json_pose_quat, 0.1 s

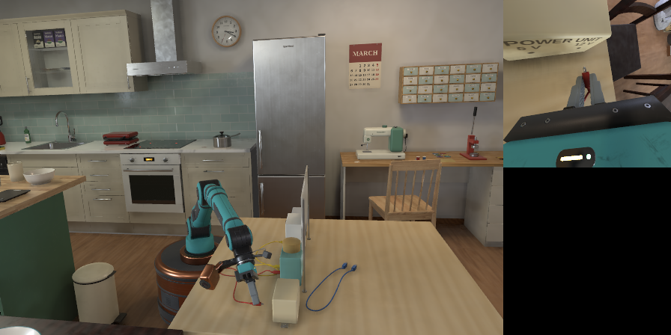R 1216 205 51, 62 16 -77, 78 -25 58, 12. Base. Camera 2371 67 776, -97 12 -22, 13 99 -4
{"arm": {"position": [1.216, 0.205, 0.051], "rotation": [0.146, 0.727, 0.596, 0.309], "gripper": 0.012}, "base": [0.000, 0.000, 0.000]}

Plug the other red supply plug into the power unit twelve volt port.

{"arm": {"position": [1.217, 0.210, 0.050], "gripper": 0.000}}
